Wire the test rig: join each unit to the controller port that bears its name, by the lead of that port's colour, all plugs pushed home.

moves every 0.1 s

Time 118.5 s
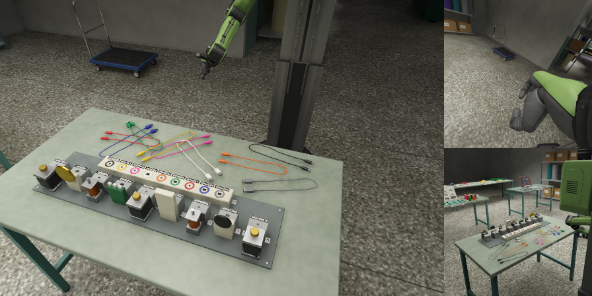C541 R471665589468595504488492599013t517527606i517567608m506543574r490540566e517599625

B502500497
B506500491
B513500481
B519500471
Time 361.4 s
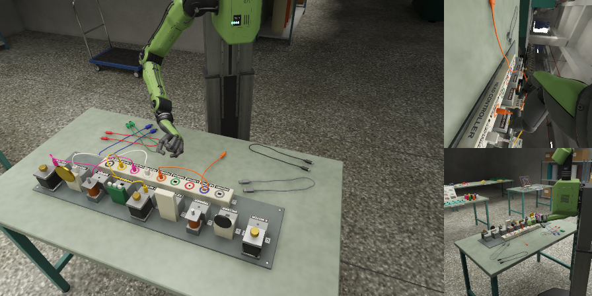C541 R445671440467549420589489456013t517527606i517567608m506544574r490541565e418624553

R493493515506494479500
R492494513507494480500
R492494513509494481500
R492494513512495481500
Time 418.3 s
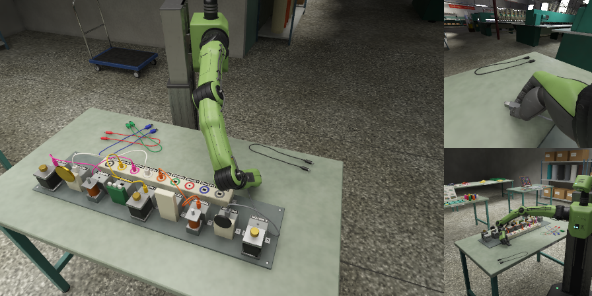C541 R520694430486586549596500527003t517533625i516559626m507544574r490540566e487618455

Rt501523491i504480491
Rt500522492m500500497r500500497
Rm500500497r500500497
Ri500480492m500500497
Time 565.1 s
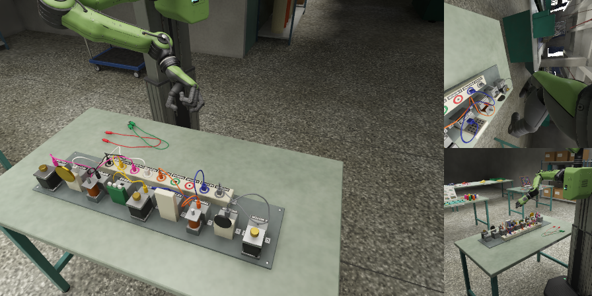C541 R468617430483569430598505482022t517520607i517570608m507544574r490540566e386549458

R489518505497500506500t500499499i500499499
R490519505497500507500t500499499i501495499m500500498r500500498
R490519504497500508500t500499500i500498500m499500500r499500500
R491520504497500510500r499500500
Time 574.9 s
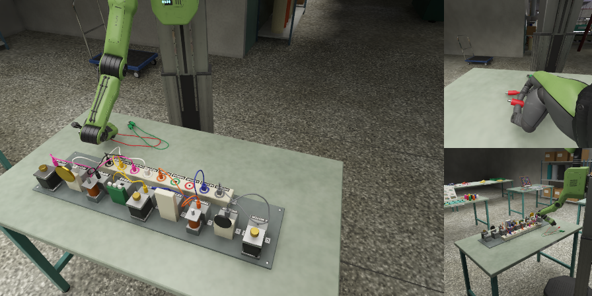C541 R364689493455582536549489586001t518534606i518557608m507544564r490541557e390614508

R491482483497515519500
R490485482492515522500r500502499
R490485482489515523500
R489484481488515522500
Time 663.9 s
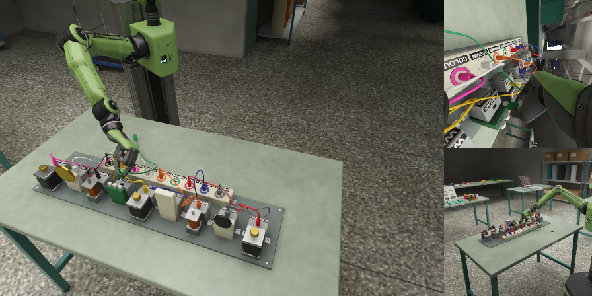C541 R413664414479566428597504475004t517533624i516559626m507545563r489544556e366586501

hold
hold
hold
hold
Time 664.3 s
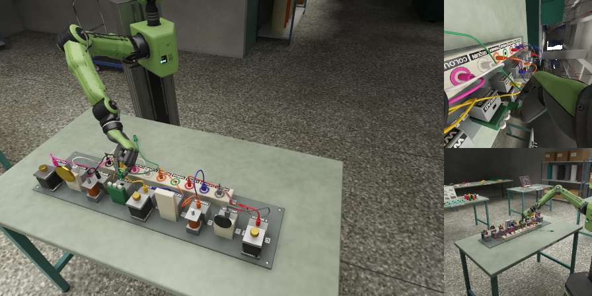C541 R413664414479566428597504475004t517533624i516559626m507545563r489544556e366586501

hold
hold
R498502500497503501500
R497504501494505501500
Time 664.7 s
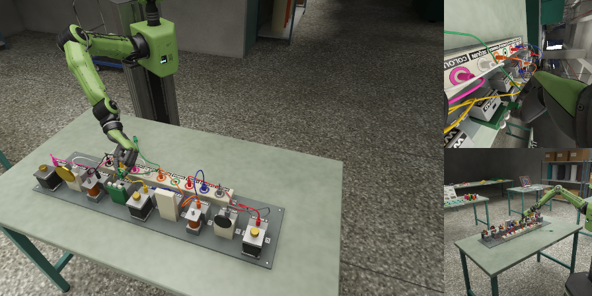C541 R412664414478565427596503474004t517533624i516559626m507545563r489544556e366586500

R496506502493505502500
R495505502494505502500
R497507501496504501500
R499508501499503501500
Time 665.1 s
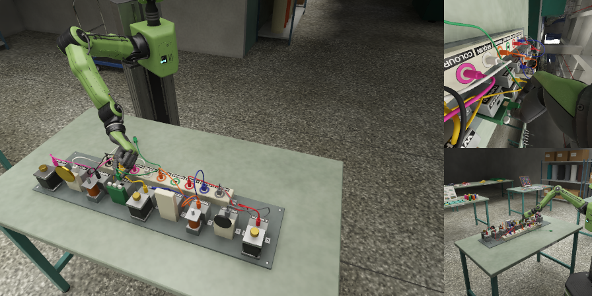C541 R410667414472558424594502467004t517533624i516559626m507545563r489544556e367587500

R501507500500502501500
R501504500
hold
R500500500
hold
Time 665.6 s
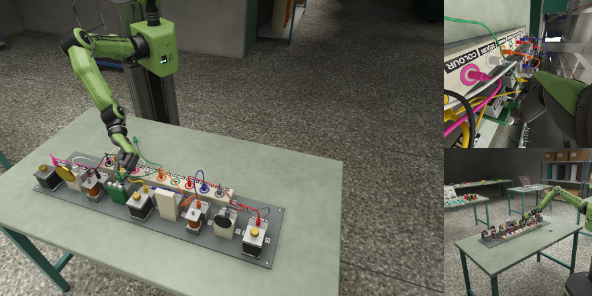C541 R411669414470558424594503465004t517533624i516559626m507545563r489544556e369588499

hold
R501501500501500500500t499509497i502489496
R501502500t499511497i502487495
R501504499501501501500
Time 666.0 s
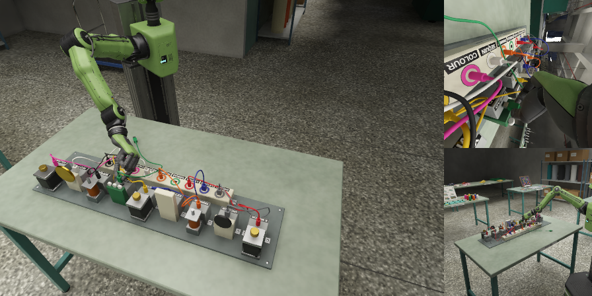C541 R411670414470559425594503465004t515532624i516558625m507545563r489544556e369588499

R500505500t501512497
R500506501t502513496i502489496
R499507502501502500500
R498509502t504515495i503485494
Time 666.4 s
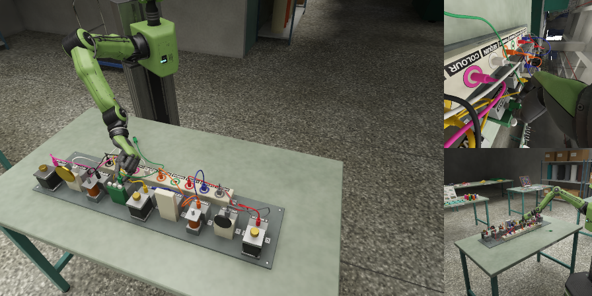C541 R411672414469558425593504464004t513533624i516559625m507545563r489544556e371588498

R497511503501501501500t505516495i503482493
Rt505519493i503479491
Rt506522492i504477490
Rt506525490i505475489
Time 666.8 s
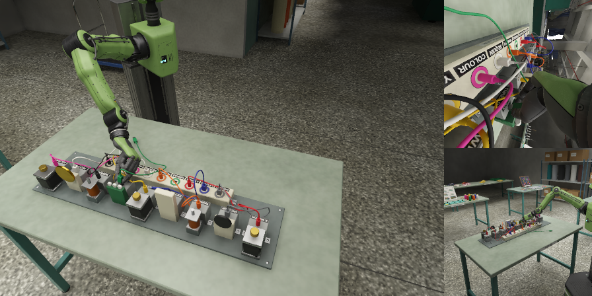C541 R410673415468558425593504463003t514533624i516558625m507545563r489544556e371589498

Rt506526489i505474488
hold
hold
hold
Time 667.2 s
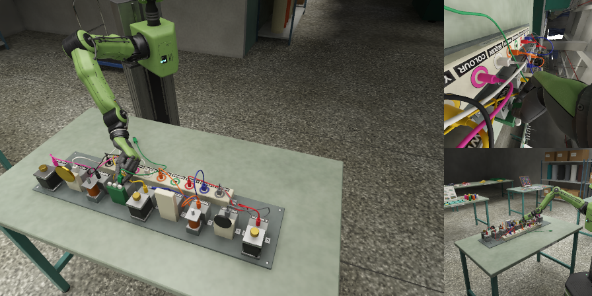C541 R410673415468558425593504463003t514534623i516558625m507545563r489544556e371589498

hold
R499501499
R499500499
R499502500
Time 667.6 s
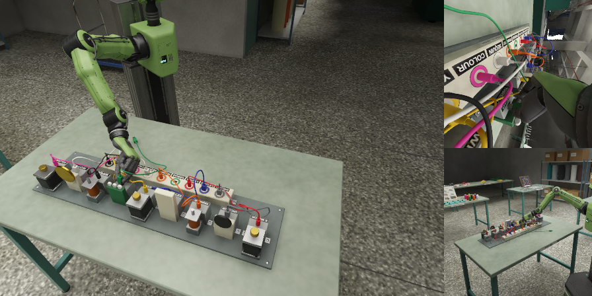C541 R410673414468558425593504463003t515534624i516558625m507545563r489544556e371589498

R499503501
hold
R499503500501501500500
hold
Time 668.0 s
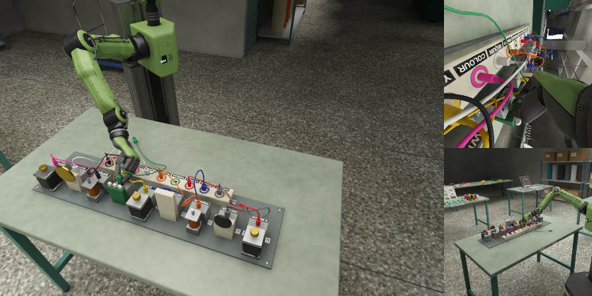C541 R410673415468558425593504463003t514534623i516558625m507545563r489544556e371589498

Rt507525490
hold
hold
hold
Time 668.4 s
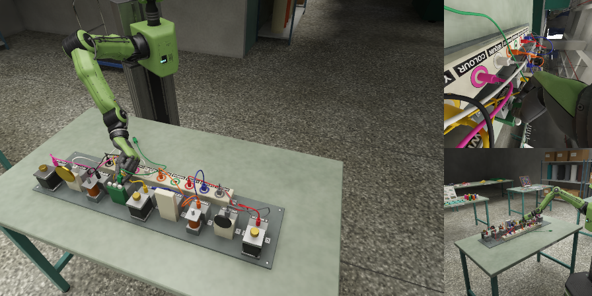C541 R410673415468558425593504463003t515534624i516558625m507545563r489544556e371589498

hold
Rt503527489i505472487
R499500498
R498495494501499500500
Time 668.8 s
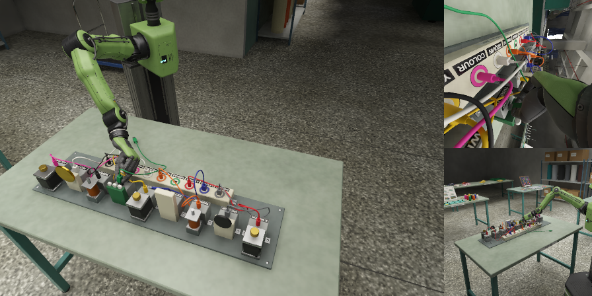C541 R410673414468559426593504463003t515533624i516558625m507545563r489544556e371589498

R498494493
R499497497t502520493i504479491
R499501501500501500500t501512497i502487496
R498504502
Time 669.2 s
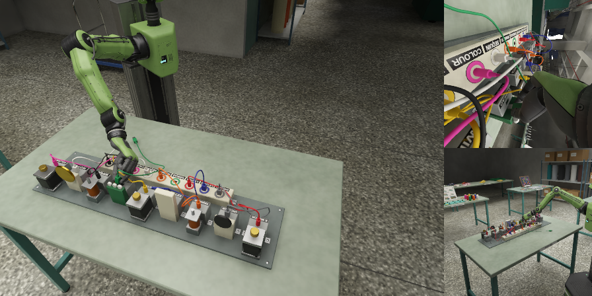C541 R409672413468559426593504463004t515532624i516558626m507545563r489544556e370589498

R498506502500501501500
R498505502500501501500
Rt502516495i503484494
R500502500t502514496i502485495
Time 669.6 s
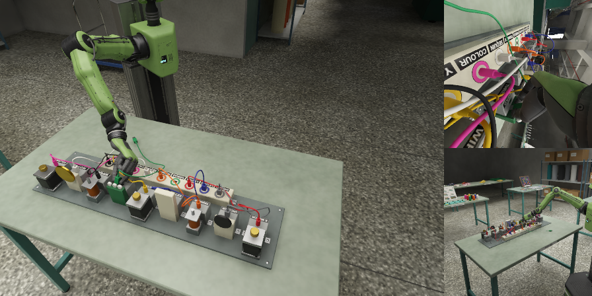C541 R408674414467559426593505463004t514533624i516558626m507545563r489544556e370590498

Rt503516495i503484494
Rt503519494i503481493
R500501500t504522492i504479491
Rt504524491i505476489
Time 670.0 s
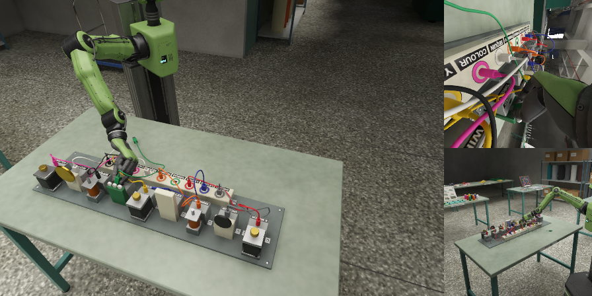C541 R408674414467559426593505463004t513533624i516558626m507545563r489544556e370590497

Rt504527490i505474488
Rt505529488i506472486
hold
hold
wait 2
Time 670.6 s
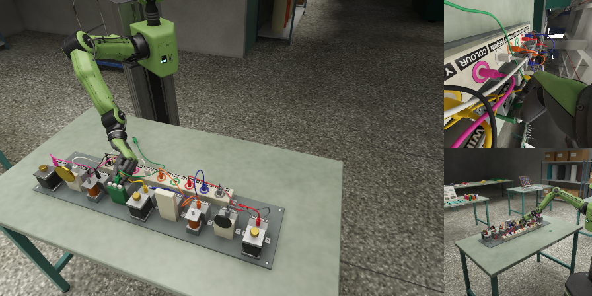C541 R408674414467559426593505463003t513533624i516557626m507545563r489544556e370590497

hold
hold
hold
hold
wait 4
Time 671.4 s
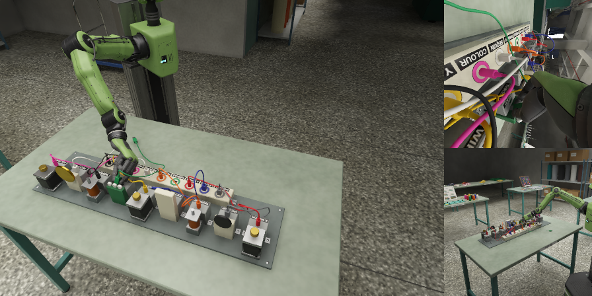C541 R408674414467559426593505463003t513533624i516557626m507545563r489544556e370590497

hold
hold
hold
hold
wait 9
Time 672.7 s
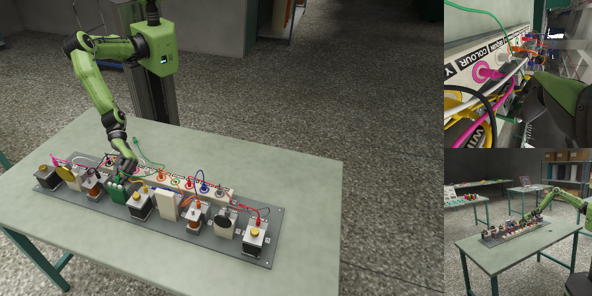C541 R408674414467559426593505463003t512533624i516557626m507545563r489544556e370590497

hold
hold
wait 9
R502495502500500499500
R503488503499499499500
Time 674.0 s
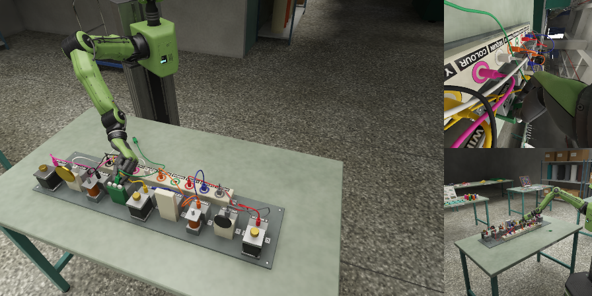C541 R409673414468559426593504463003t512533624i516557625m507545563r489544556e370590498

R503484503498498499500t505526490i505474488
R503485503499498499500t504518494i503482493
R502491502499499499500t504515496i503486495
hold
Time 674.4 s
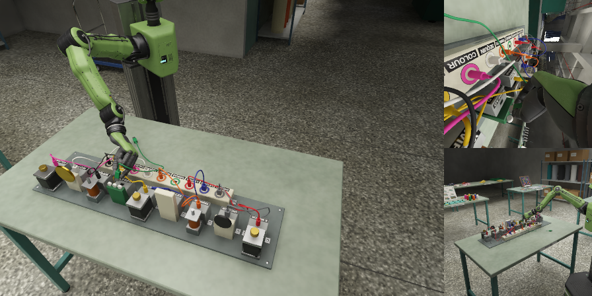C541 R410668415471558424594502465004t513532624i516558626m507545563r489544556e366588499

hold
R500499500
hold
R501500500503501498500
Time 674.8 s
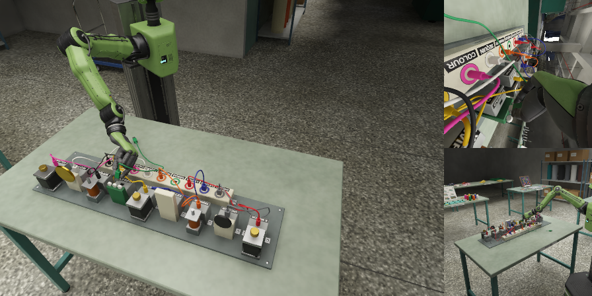C541 R410668415471557424594501465004t513532625i518558626m507545563r489544556e366588500

R501501498507502494500
R501501497510502491500
R501500497510503491500
R501499498510503491500
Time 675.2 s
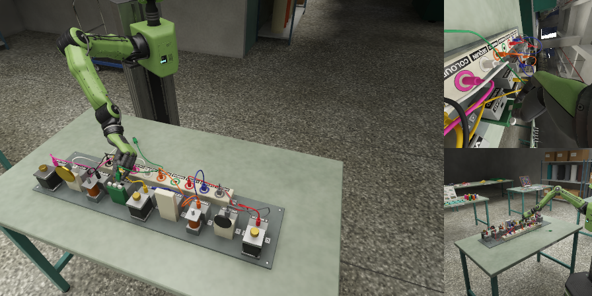C541 R410669414476569432592495462004t513532625i518558626m507545563r489544556e366588500

R501499499511503491500
R500498499511503491500
R499498499511504492500
R500500500508504494500
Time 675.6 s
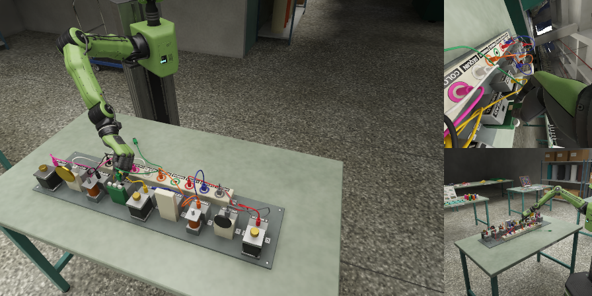C541 R411669414483582445590489457004t513532625i518558626m507545563r489544556e365588500

R501505501504503498500
R501507501501502501500
R500506500
hold
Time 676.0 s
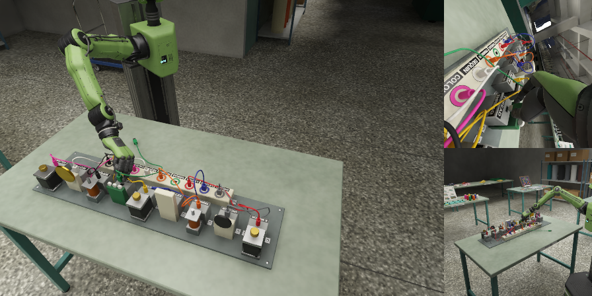C541 R411671414483584449588490454004t513532625i518558626m507545563r489544556e367589499

R500500500500501500500
hold
hold
R500502500500500501500
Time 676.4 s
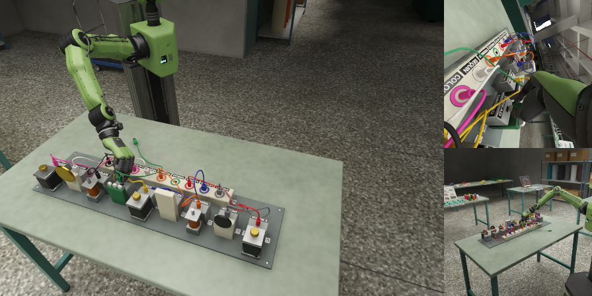C541 R411671414483584449588489453004t513532625i518558626m507545563r489544556e367589499

R500504501499501502500
R500503501
R501503501
R500503500
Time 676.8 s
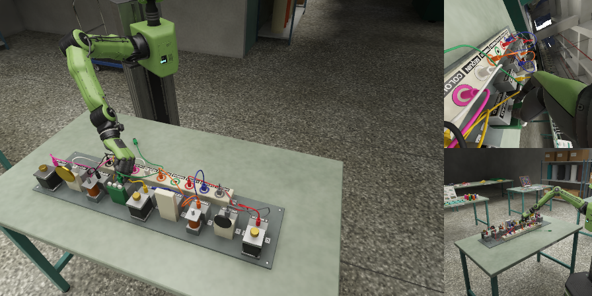C541 R411673414482584448588490453004t513532625i518558626m507545563r489544556e368589498

R500503500501501501500
hold
Rt503517495i501484494
R500501500t504519494i502481493
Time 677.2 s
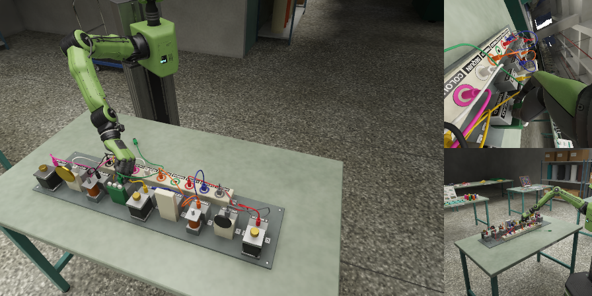C541 R411673414481584449587491452004t513532625i517558626m507545563r489544556e369589498

Rt504522492i503478491
Rt504525490i503475489
R500501501500501500500t505528489i504473487
Rt506530488i506471486
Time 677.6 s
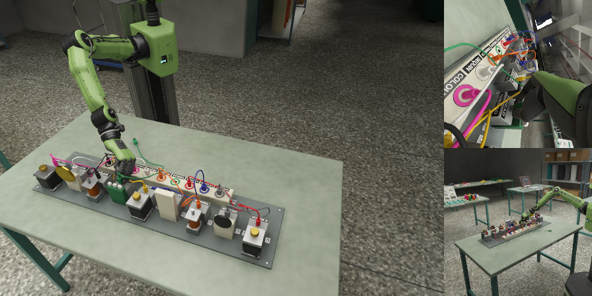C541 R411673414481584449587491452003t512533624i516557626m507545563r489544556e369589498

hold
hold
R498505501500501500500
R497509502501503500500
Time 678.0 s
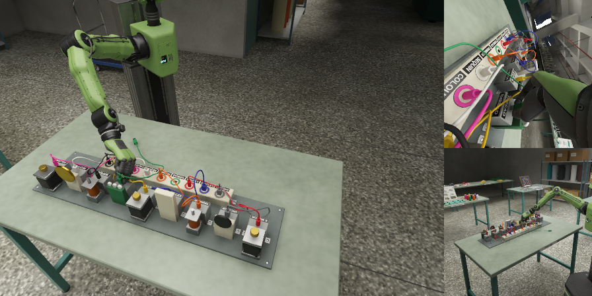C541 R411674414481584449587490451003t512533624i516557626m507545563r489544556e369589498

R497510503
R497509502
hold
hold
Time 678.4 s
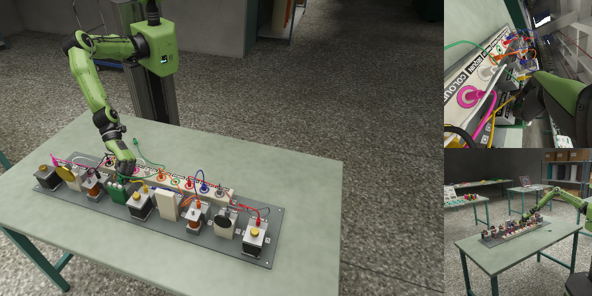C541 R411675415480584449586490450002t511534624i516558626m507545563r489544556e369590498

R497505498501501501500
R498503496500502500500t506521492i504478490m500500502r501499502
R497502495t505506498i501495497m500499507r501499505
R496502495501501501500t504495500i499507499m500500507r501497508
